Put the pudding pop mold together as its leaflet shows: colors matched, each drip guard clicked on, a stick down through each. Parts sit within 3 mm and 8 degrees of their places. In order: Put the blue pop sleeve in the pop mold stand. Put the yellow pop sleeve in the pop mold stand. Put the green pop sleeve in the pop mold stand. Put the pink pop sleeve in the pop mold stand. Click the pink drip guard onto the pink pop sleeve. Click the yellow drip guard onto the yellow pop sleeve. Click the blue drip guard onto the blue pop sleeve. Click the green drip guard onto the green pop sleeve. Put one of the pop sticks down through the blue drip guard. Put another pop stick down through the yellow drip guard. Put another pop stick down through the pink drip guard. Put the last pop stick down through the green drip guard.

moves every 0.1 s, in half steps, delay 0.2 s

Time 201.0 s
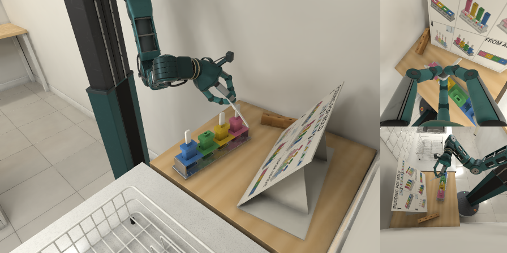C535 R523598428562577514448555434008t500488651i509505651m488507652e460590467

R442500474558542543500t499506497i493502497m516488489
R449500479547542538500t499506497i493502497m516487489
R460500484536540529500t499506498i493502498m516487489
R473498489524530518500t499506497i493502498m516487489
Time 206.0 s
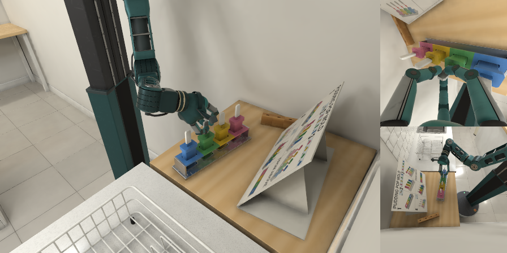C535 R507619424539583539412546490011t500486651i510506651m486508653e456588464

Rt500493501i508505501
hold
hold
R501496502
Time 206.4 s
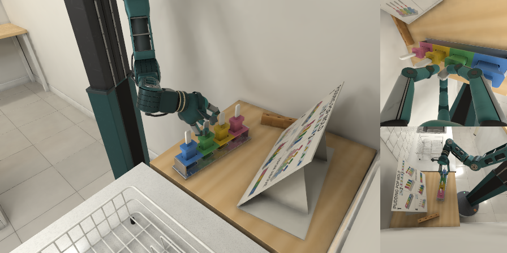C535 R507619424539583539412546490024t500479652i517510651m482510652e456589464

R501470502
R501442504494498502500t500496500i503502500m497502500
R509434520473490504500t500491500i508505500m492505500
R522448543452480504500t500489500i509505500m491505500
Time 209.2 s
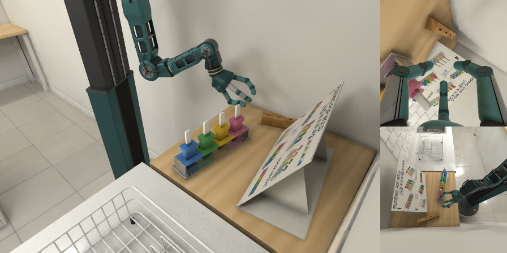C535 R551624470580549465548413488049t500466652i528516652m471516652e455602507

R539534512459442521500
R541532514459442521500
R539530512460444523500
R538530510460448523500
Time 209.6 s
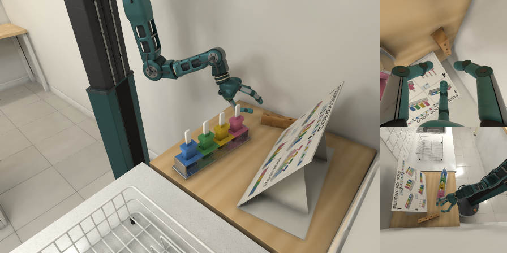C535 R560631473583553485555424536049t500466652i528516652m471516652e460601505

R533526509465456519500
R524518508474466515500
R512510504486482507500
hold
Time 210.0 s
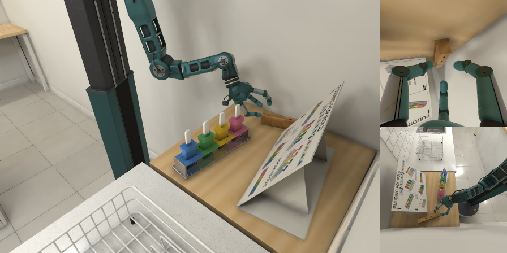C535 R567637475578563498545446571049t500466652i528516652m471516652e467600504

R498500501500500500500
hold
hold
R516512499
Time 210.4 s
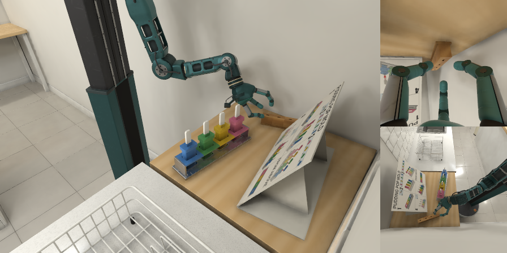C535 R568638476577564499543450575049t500466652i528516652m471516652e467599504

R530524499
R533530499
R524532500
R514528500
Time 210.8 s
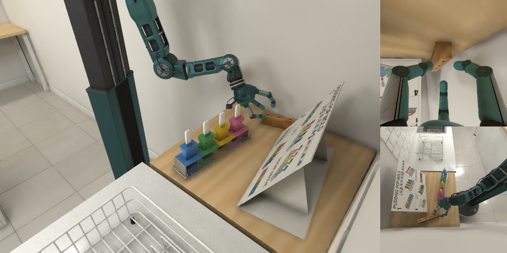C535 R571640476577564499543450575049t500466652i528516652m471516652e470599504

R504522499
R500512500
hold
hold
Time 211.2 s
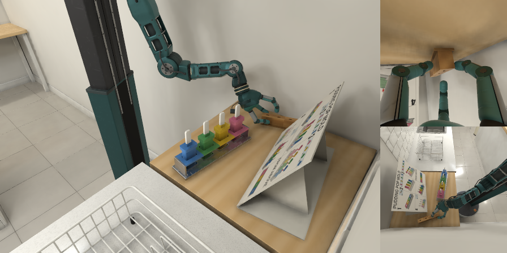C535 R574646476577564499543450575049t500466652i528516652m471516652e473598503

Rt500502500i499499500m502499500
Rt500508500i494496500m506496500
Rt500511500i491495500m510494500
Rt500501500i499499500m502499500
Rt500504499i493496498m507496498
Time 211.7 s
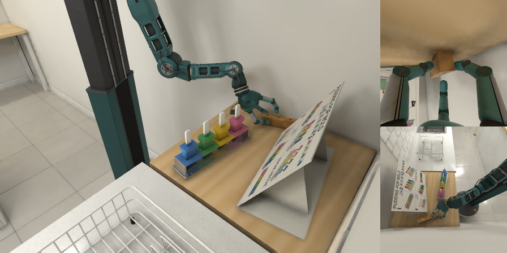C535 R574646476577564499543450575041t500471652i525515652m475515652e473598503

Rt500508496i489493495m510494495
Rt500512495i485491493m514492493
Rt500511496m510494495
Rt500511496
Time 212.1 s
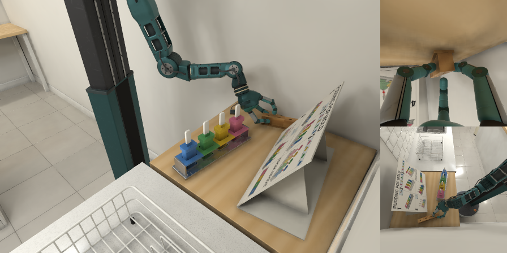C535 R574646476577564499543450575028t500475651i521512651m485509649e473598503

Ri488493495m502499500
hold
R502498499
R514498495500504500500
R529500493500510500500
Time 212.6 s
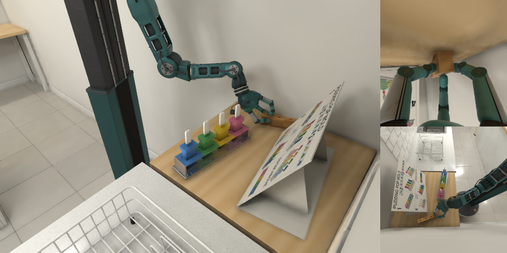C535 R574646476577564499543450575022t500475651i520512651m491505646e473598503

R539500490500512500500
R545500489500514500500
R547498487500514500500
R545498489500514500500
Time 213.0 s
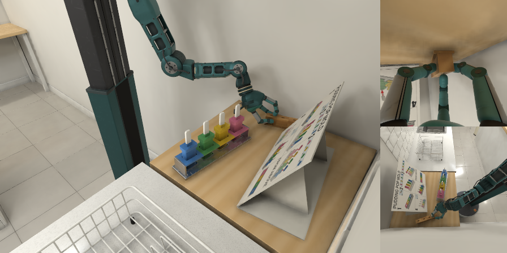C535 R580646474577564494548450572022t500476651i520512651m491505647e481595502

R545500489501514502500
R545500489501514502500
R544498490500514500500
R539500490500514500500
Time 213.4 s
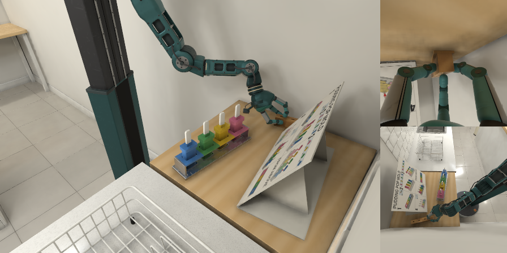C535 R589646471576564488554450568022t500476651i520512651m491505647e490590502

R532500490500510500500
R524498493500508500500i488492495m502498499
R512498497
hold
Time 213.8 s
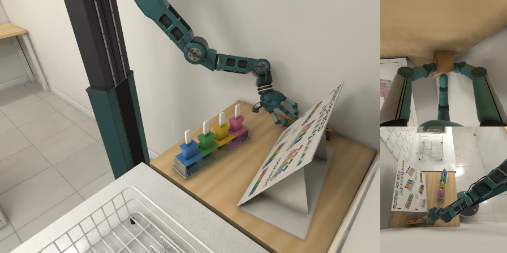C535 R597646469574564481560450562022t500476651i520512651m491505647e502582501

hold
R499500498
hold
Rt500508498i491494496m501499499
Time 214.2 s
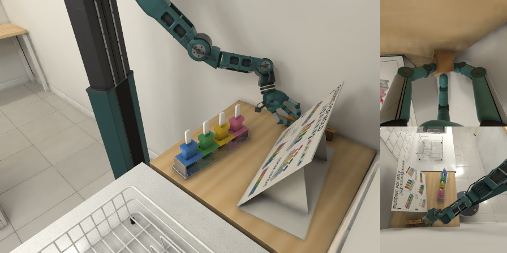C535 R598646468574564479561450561022t500476651i520512652m491505647e504580500

Rt500503499i497498499m500499500
Rt500499500i501500500m499500500
hold
Rt500498500i501501500m497501501
Rt500498500i501501500m497502501
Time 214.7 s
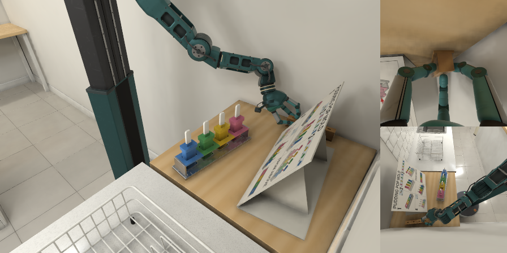C535 R598646468574564479561450561024t500474652i522513652m491505647e504580500

Rt500494500i505503500m492505502
Rt500493500i506504500m486508504
Rt500496500m486508504
Rm489506503
R498496501
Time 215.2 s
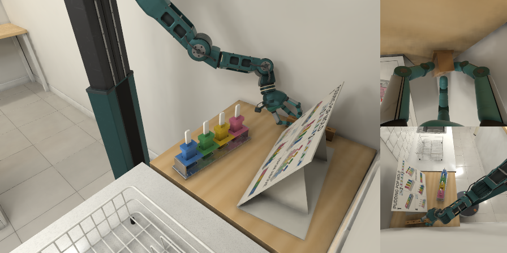C535 R598646468574564479561450561040t500468652i527516652m481511650e504580500

R497480502m496502501
R490460507t500499500
R472444512
R451436517
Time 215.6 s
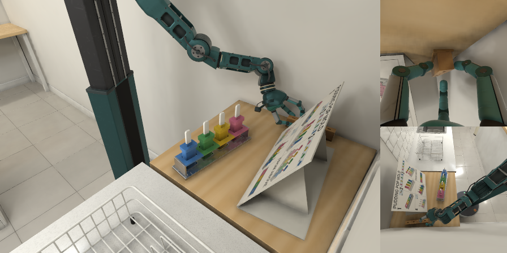C535 R598644469574564479561450561048t500467652i529517652m472516652e502582501

R433438522
R422444524
R418448525
R419450523
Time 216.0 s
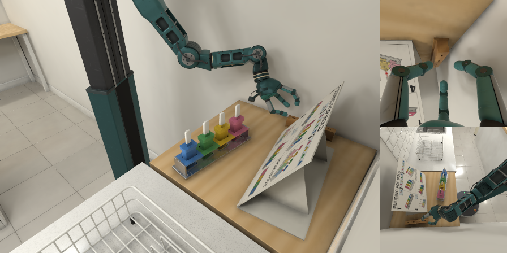C535 R587631472574564479561450561050t500466652i529517652m472516652e488592504

R425452522
R431456520
R445466515
R461476510
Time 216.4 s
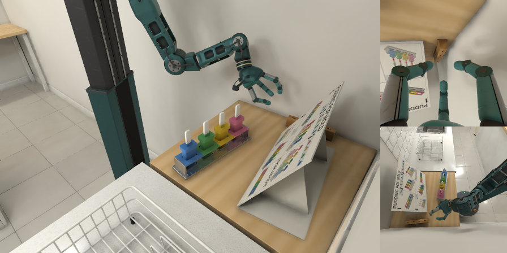C535 R571621477574564479561449561050t500466652i529517652m472516652e476597506

R479488505
R494496502
hold
hold
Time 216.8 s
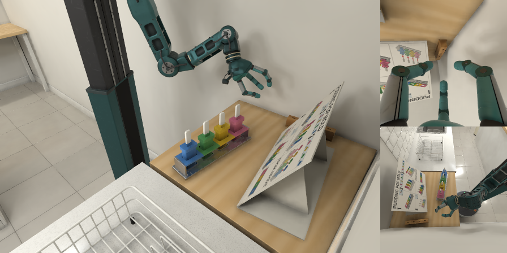C535 R564616479574564479561449561050t500466652i529517652m472516652e472598507

R478484479491496511500t500502500i498499500m502499500
R451468456481492522500t500507500i496498500m504498500
R432456440474490530500t500509500
R425454432471488532500t500504500i496498500m504498500
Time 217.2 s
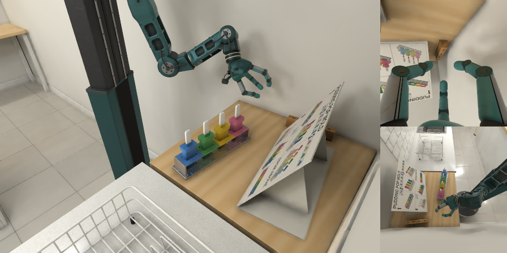C535 R561615476571567478562455564048t500467652i528516652m472516652e472598506

R422454427470488535500t500504500i496498500m504498500
R419460427470490537500i496498500m504498500
R418480425470492537500t500501499i498499499m502499499
R417500424470492537500t500505498i493496497m507496497
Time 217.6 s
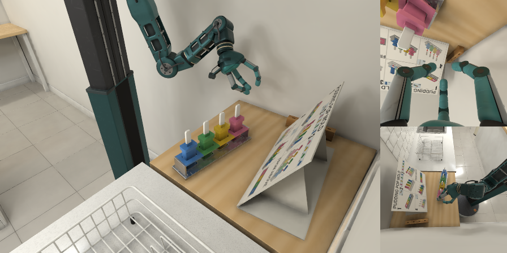C535 R545606462557576469563483576036t500475652i523513652m477513652e472598504

R418514425471490536500t500500501i499499500m501499500
R422518432474490532500t500504499i495497498m505497498
R437518446476492526500t500507497i491495496m509495496
R456514460482494520500t500499501i502501502m498501502
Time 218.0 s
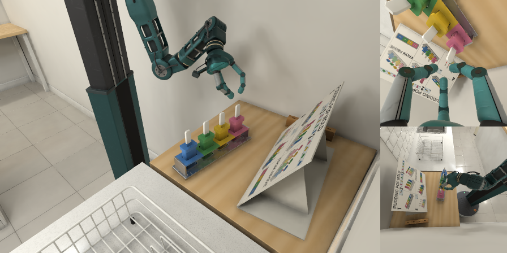C535 R528606447539582457558515580028t500477652i519511651m481511651e464600503

R475508478i505503503m495503503
hold
R500500500498500501500
Rt500499500
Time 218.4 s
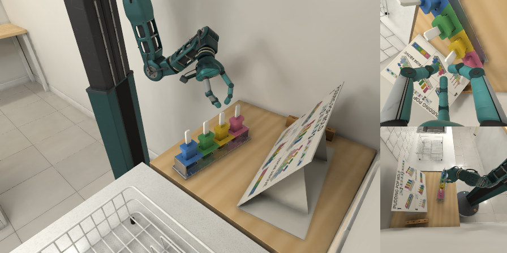C535 R519608439531581450552529580027t500478652i519511652m481511652e459601504

hold
R502502499
R500520500499502498500
R500538500
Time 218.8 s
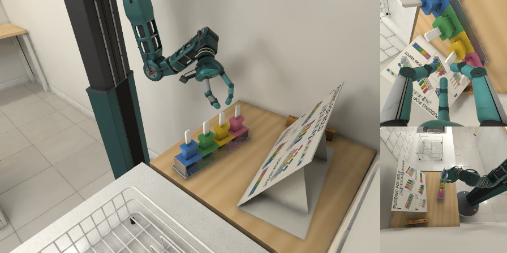C535 R519608439531581450552530580031t500476652i521512652m480512652e459601504

R498546501
R500540500
R500532500
R500522500
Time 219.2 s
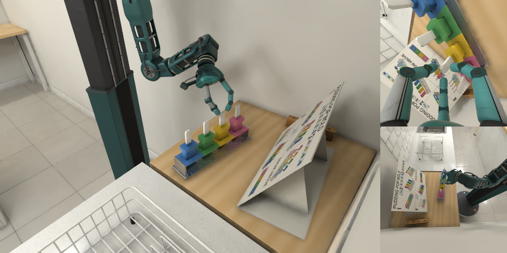C535 R519616439531580449553530580031t500476652i521512652m480512652e455602506

R500512500
hold
hold
Rt500503500i498499500m502499500
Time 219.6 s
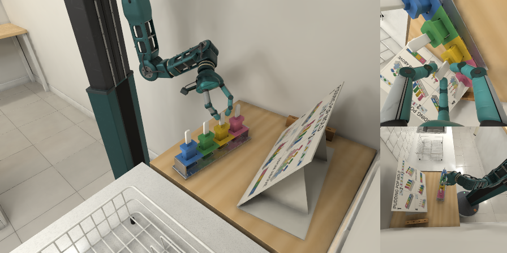C535 R519620439531580449553530580031t500476652i521512652m480512652e454602506

Rt500505500i496498500m504498500
Rt500505500i496497500
Rt500504500i496497500m504498500
Rt500502499i498499499m503498499
Rt500505498i494497497m507496497
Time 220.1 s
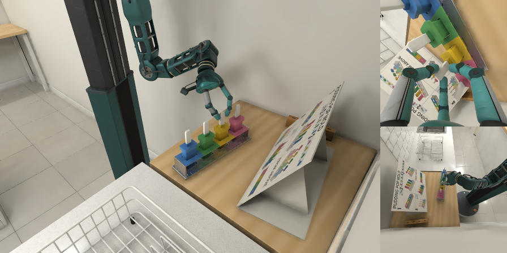C535 R519619439531580449553530580023t500481653i517510653m482510653e454602506

Rt500508496i491495495m511494494
hold
Rt500509496i494497497m511494495
hold
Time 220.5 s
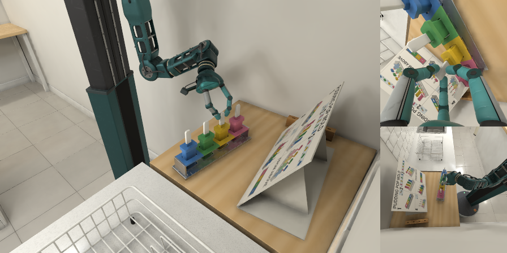C535 R519619439531580449553530580015t500482652i509505648m484509652e454602506

hold
R500500500500496500500
R500498500500490500500
R497498499500486500500
R497500499500486500500
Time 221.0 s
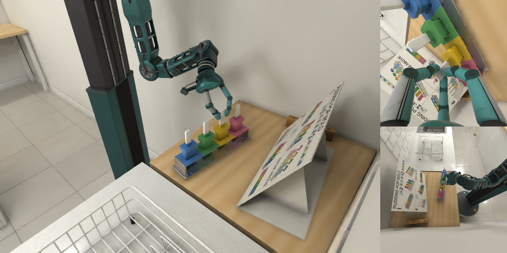C535 R520619439532580450551530581013t500482652i506504647m484509652e453602507

R497500499500490500500
R499500498500492500500
hold
hold
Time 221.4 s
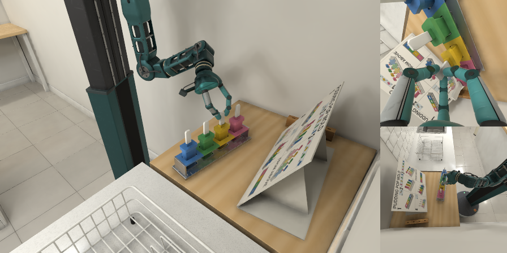C535 R519619439536581453544530585012t500482652i506504647m484509652e450602508

hold
Rt500504498m505497497
Rt500499500m501500500
Ri501501500m499500500
Rt500499500i502501500m499501500
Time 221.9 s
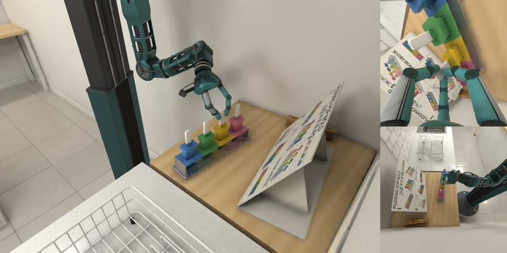C535 R519619439537581453543530585013t500482652i506504647m484509652e450602508

Rt500498500i503502501m498501500
Rt500497500m498501500
Ri503502501m498501500
Ri506503502
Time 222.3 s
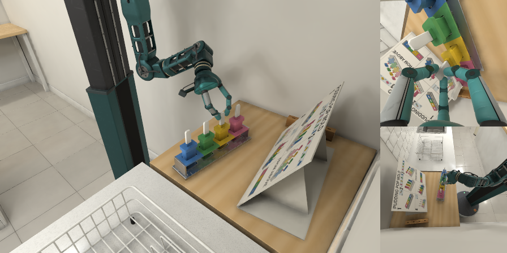C535 R519619439537581453543530585018t500479652i508505647m482511652e450602508

Rt500499500i508505503
Ri508505503
R500490500i506504503
R500470500
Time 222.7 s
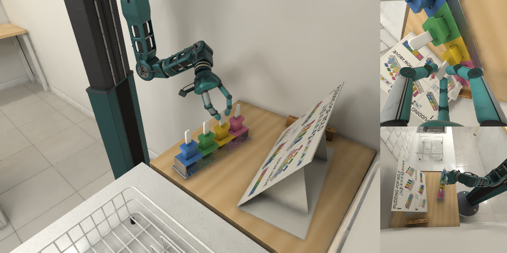C535 R519619439537581453543530585025t500477652i515509650m480512652e450602508

R498446504t500494500i507504501m495503500
R491428508t500489500i511506500m490506500
R486424515t500489500i511506500m490506500
R479430519
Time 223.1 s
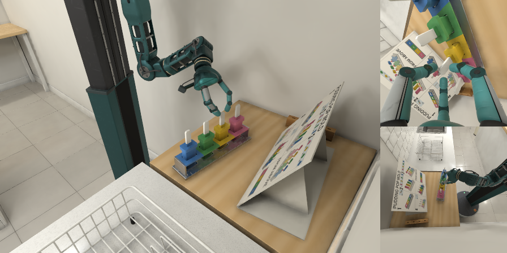C535 R519612440537581453543530585035t500474652i522513652m478513652e453602506

R477442520
R481456515
R488472511
hold
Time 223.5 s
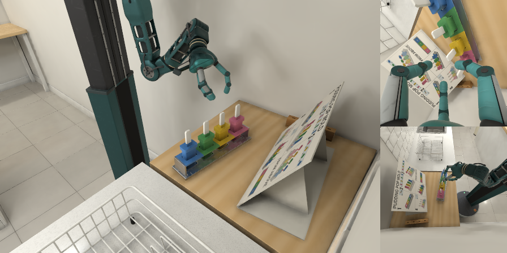C535 R515598443537580453543530585054t500465652i531518652m469518653e457601505

hold
hold
hold
hold
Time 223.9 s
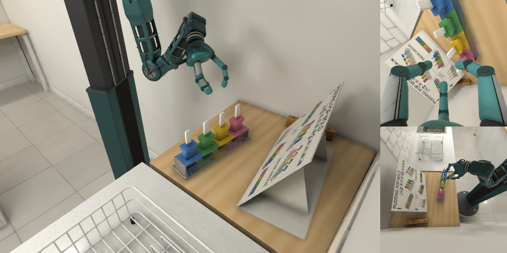C535 R514596444537581453543530585055t500465652i531518652m469518653e457601505

hold
hold
hold
hold
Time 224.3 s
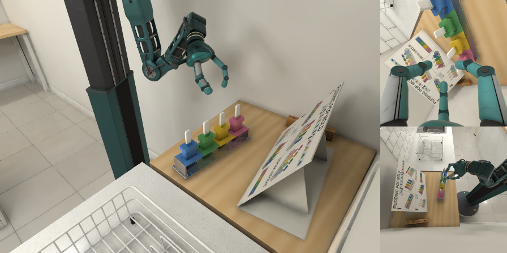C535 R514596444537581453543530585055t500465652i531518652m469518653e457601505

hold
hold
hold
hold
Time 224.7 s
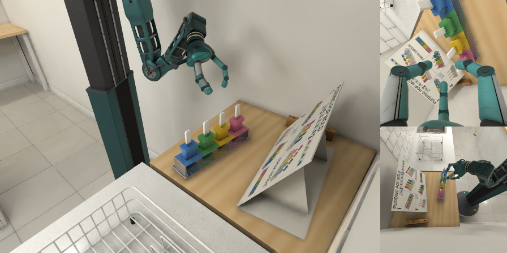C535 R514596444537581453543530585055t500465652i531518652m469518653e457601505

done
